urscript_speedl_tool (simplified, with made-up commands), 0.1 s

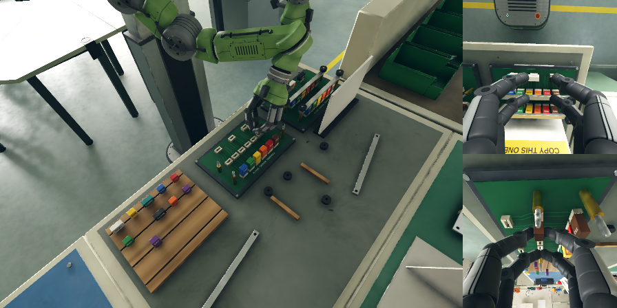R 37 568 485, -37 85 -38, 72 0 -70, 9, tips 19 -13 146, 18 12 146, -18 7 144, -18 -5 144. L 163 479 739, 0 100 0, 69 0 72, 32, tips 18 24 147, 18 -24 147, -18 -24 147, -18 24 147. Base. Camera 1492, -6 82 57, 100 7 0

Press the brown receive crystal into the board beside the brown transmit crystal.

right: speedl(in_tool([0.023, -0.002, 0.038, 0.00, 0.00, 0.00]), a=5)
right: rq_move(255)
right: set_thumb([0.000, 0.030, -0.022])
right: set_index([0.000, -0.035, -0.034])
right: set_middle([0.000, -0.034, -0.023])
right: set_ring([0.000, 0.035, -0.033])
left: speedl(in_tool([0.000, 0.000, 0.000, 0.00, 0.00, 0.00]), a=5)
left: rq_move(192)
left: set_thumb([0.000, 0.000, 0.000])
left: set_index([0.000, 0.000, 0.000])
left: set_middle([0.000, 0.000, 0.000])
left: set_ring([0.000, 0.000, 0.000])
set_base([0.000, 0.000, 0.00])
